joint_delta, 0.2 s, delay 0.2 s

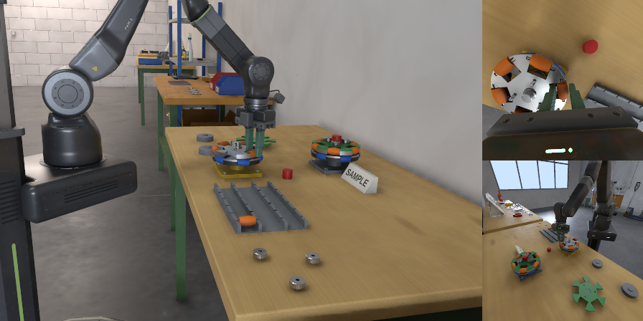R joints 36 43 92 0 45 -26, 412 -332 77, 0 0 -100, -17 -99 0, 26. Torso joints 480. Base. Camera -584 -1010 388, 78 56 -27, 59 -80 3

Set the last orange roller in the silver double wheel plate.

R500486496500518499500 B500500500
